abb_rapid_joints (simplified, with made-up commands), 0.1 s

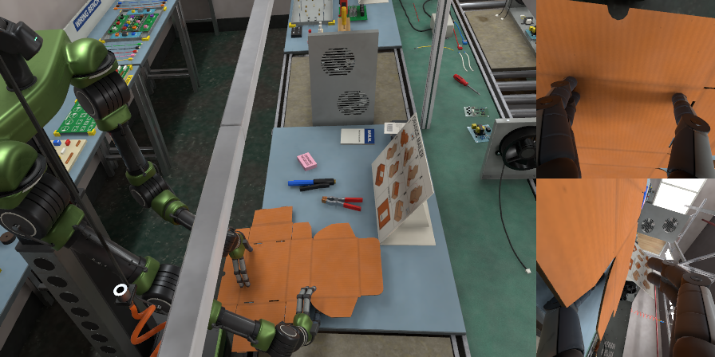R joints 7 34 27 52 -52 -124, 678 -88 56, 24 96 -17, -31 24 92, 59, tips 0 -38 146, 12 38 147, -12 38 147. L joints -35 1 89 -38 -105 -57, 439 64 14, 18 -1 -98, 1 100 -1, 126, tips 0 76 145, 12 -73 146, -12 -73 147. Torso joints 713. Base. Camera 752 -871 1342, -15 71 -69, 99 10 -11
T_ROB_R: MoveAbsJ [6.8,34.5,27.4,51.7,-52.2,-123.5], v10, fine, tool0;
T_ROB_R: g_MoveTo 59.0;
T_ROB_R: Set_thumb [0.0,-38.3,145.8];
T_ROB_R: Set_index [11.5,37.8,146.8];
T_ROB_R: Set_middle [-11.5,37.8,146.8];
T_ROB_L: MoveAbsJ [-34.9,1.4,89.4,-38.3,-105.0,-57.3], v10, fine, tool0;
T_ROB_L: g_MoveTo 126.1;
T_ROB_L: Set_thumb [0.0,75.7,145.3];
T_ROB_L: Set_index [11.5,-73.2,146.5];
T_ROB_L: Set_middle [-11.5,-72.6,147.2];
Set_torso [713.3];
Set_base [0.0,0.0,0.0];

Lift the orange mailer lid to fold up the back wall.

T_ROB_R: MoveAbsJ [4.4,37.4,19.8,56.6,-50.2,-127.4], v400, fine, tool0;
T_ROB_R: g_MoveTo 59.9;
T_ROB_R: Set_thumb [0.0,-39.5,145.8];
T_ROB_R: Set_index [11.5,37.7,147.1];
T_ROB_R: Set_middle [-11.5,37.7,147.1];
T_ROB_L: MoveAbsJ [-34.5,1.4,90.1,-37.8,-105.2,-58.1], v30, fine, tool0;
T_ROB_L: Set_thumb [0.0,71.1,146.8];
T_ROB_L: Set_index [11.5,-73.1,146.5];
T_ROB_L: Set_middle [-11.5,-72.0,147.0];
Set_torso [712.1];
Set_base [0.0,0.1,0.0];
